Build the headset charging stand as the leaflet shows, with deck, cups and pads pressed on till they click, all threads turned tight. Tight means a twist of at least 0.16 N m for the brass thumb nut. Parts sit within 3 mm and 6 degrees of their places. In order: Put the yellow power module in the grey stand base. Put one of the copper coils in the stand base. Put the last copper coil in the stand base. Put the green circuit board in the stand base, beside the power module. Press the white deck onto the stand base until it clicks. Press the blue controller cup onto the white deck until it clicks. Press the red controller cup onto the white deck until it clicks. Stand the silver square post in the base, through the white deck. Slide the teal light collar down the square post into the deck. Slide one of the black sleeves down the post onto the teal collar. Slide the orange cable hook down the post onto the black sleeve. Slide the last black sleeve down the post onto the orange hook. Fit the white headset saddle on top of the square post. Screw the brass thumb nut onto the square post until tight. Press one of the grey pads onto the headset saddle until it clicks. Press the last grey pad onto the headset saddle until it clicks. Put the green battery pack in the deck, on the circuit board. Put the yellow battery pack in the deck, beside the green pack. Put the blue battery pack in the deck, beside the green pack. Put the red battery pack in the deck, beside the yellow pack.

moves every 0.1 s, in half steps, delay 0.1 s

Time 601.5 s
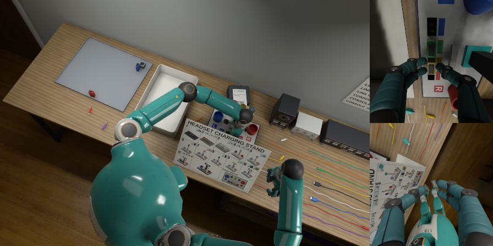C565 R607790320500600501512501401022t500480646i512519647m488519646e587743249 L588856402499600499540501592020t500519646i512482646m488483647e519780421

L500498500
L500484500i500500501
L497466501500504500500
L493442501500516500500
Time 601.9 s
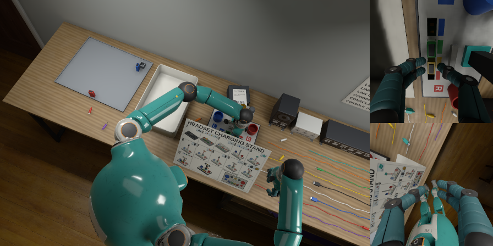C565 R607790320500600500512500401022t500480646i512519647m488519646e587743249 L588854402499600499540501592022t500520646i512481647m488481647e519778422

L487422502500532500500
L483402502500552500500
L478394504500566500500
L473390504500574500500
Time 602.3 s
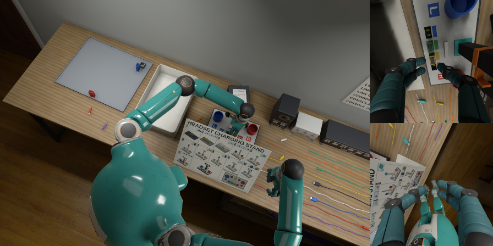C565 R607790320500600501512501401022t500480646i512519647m488519646e587743249 L585836403499600500565501576022t500520646i512481647m488481647e515767426

L473390504500574500500
L474392502500572500500e475444509
L476400503500570500500
L480446503500554500500i500499500
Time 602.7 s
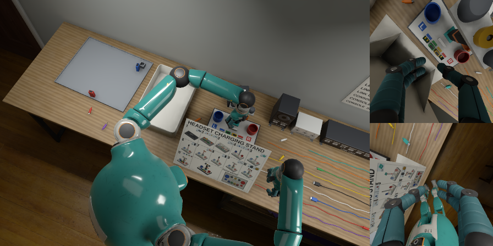C565 R607790320500600501512501401022t500480646i512519647m488519646e587742249 L579812403500600500595500530022t500520646i512481647m488481647e509755429

L487490502499536502500
L495508502499518502500
L500504500500506500500
hold
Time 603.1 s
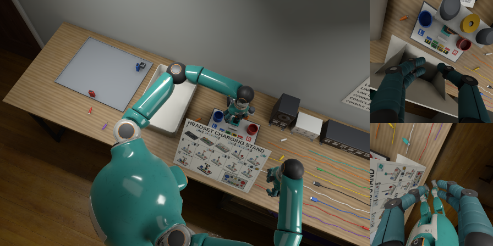C565 R607790320500600500512500401022t500480646i512519647m488519646e587743249 L577808404500600500600500507023t500520646i512480647m488481647e507755430

hold
hold
B500502504
L500500500 B501505512
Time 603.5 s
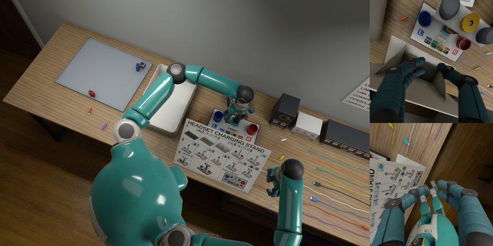C565 R607790320500600501512501401022t500480646i512519647m488519646e587742250 L577808404500600500600500507023t500520646i512480647m488481647e507755430

B502508520
B502512528
B502516536
B502519544
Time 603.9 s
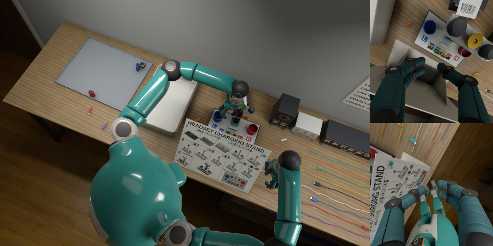C565 R604790332500600501519501402022t500480646i512519647m488519646e590743263 L569808414500600500599500514023t500520646i512480647m488481647e495755437

B503521550
B503524557
B503527563
B504529568
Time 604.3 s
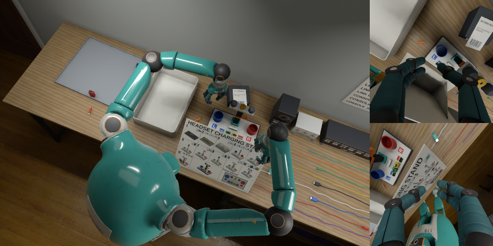C565 R595790362500600501534501406022t500480646i512519647m488519646e592742293 L547808437500600500595500530023t500520646i512480647m488481647e470755448

B504530572
B504532576
B503534580
B503535581
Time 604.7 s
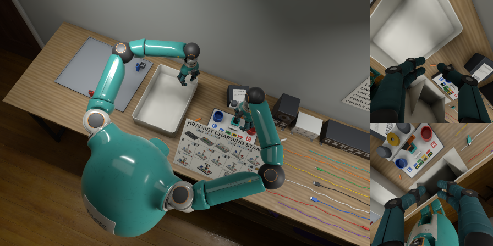C565 R576790399500600500554500416022t500480646i512519647m488519646e587742332 L512808462500600500587500550023t500520646i512480647m488481647e433755456

B504536583
B504535583
B504535584
B503534581
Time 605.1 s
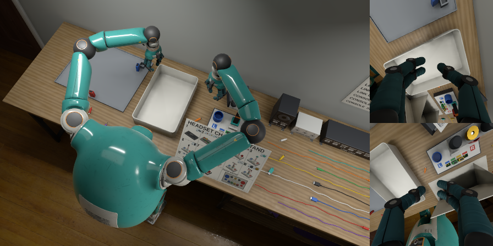C565 R543790436500600500573500432022t500480646i512519647m488519646e572742374 L466808481500600500571500570023t500520646i512480647m488481647e391755455

B503534579
B503533577
B504531574
B504529568
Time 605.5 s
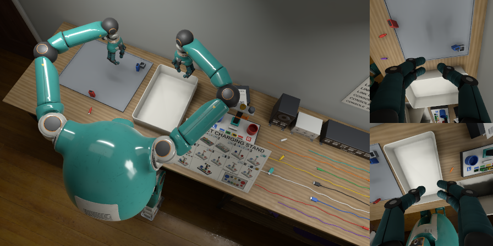C565 R506790461500600500587500451022t500480646i512519647m488519646e548742407 L420808487500600500553500585023t500520646i512480647m488481647e354755444

B504527564
B503524557
B503522552
B502519544
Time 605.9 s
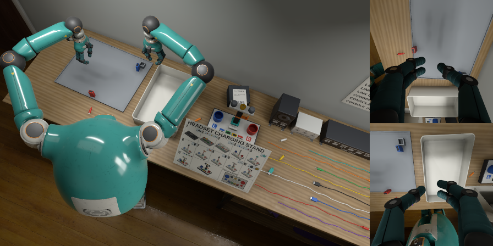C565 R473790475500600500595500468022t500480646i512519647m488519646e526742429 L384808484500600500536500593023t500520646i512480647m488481647e328755431

B502516537
B502512529
B502508521
B501505513
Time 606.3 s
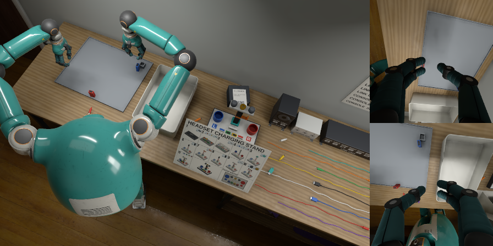C565 R453790480500600500598500478022t500480646i512519647m488519646e512742438 L364808479500600500526500596023t500520646i512480647m488481647e316755422

hold
hold
hold
hold
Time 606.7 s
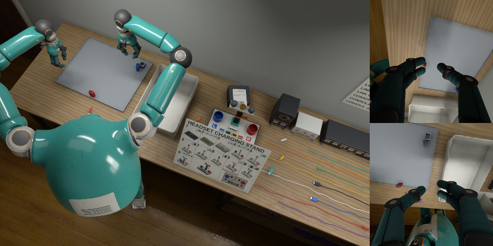C565 R451790480500600500598500480022t500480646i512519647m488519646e511742439 L361808479500600500525500597023t500520646i512480647m488481647e315755422

hold
R500504502t500499500i500501500m500501500
R500522512
R499548528
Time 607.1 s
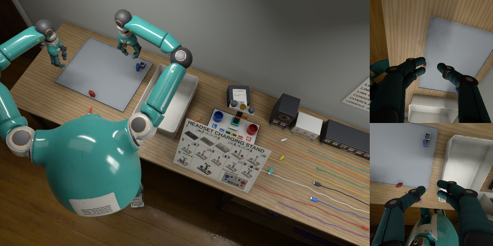C565 R451790481500600500598501480023t500479646i512520647m488519646e511743440 L361808479500600500525500597023t500520646i512480647m488481647e315755422

R496578546
R494598558
R496610562
R497614564500502500500
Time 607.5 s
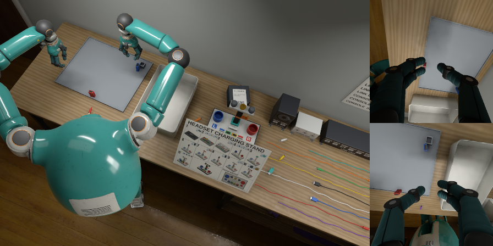C565 R450808491500600500598500480024t500479646i512520647m488520646e507753446 L361808479500600500525500597023t500520646i512480647m488481647e315755422

R495616566e460554530
R495618568
R495612564
R495606556
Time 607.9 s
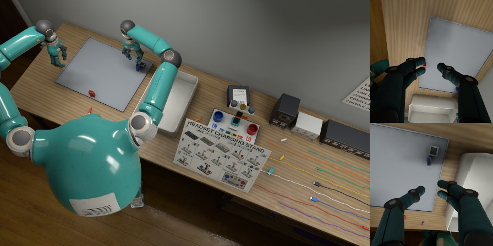C565 R449833506500600499598500478024t500479646i512520647m488520646e497766452 L361808479500600500525500597023t500520646i512480647m488481647e315755422

R498588538
R499570518
R499538506
hold
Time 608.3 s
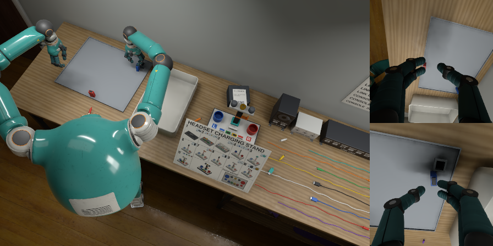C565 R449851512500600499598500478024t500479646i512520647m488520646e491776454 L361808479500600500525500597023t500520646i512480647m488481647e315755422

hold
hold
R510512504502500502500
R515526507504500503500
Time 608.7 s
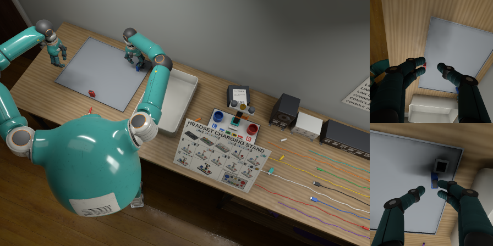C565 R449851513500600500598500479024t500479646i512520647m488520646e492776454 L361808479500600500525500597023t500520646i512480647m488481647e315755422

R513530504
R504524501
R498514500
R498506500
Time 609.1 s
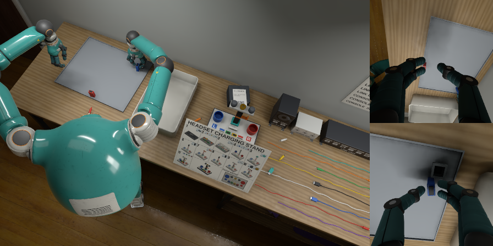C565 R451857513499600501598501478024t500479646i512520647m488520646e492779454 L361808479500600500525500597023t500520646i512480647m488481647e315755422

hold
hold
Rt500504500i500496500m500497500 Lt500501500
Rt500505500i500495500m500496500
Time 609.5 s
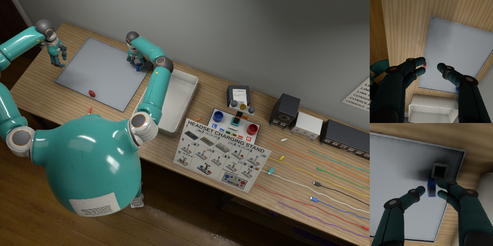C565 R451857513499600502598501478023t500479646i512519647m488520646e492779454 L361808479500600500525500597023t500521646i512480647m488481647e315755422

Rt500505500i500495500
Rt500505500i500495500m500496500
Rt500505500i500495500m500496500
Rt500501500i500499500m500496500
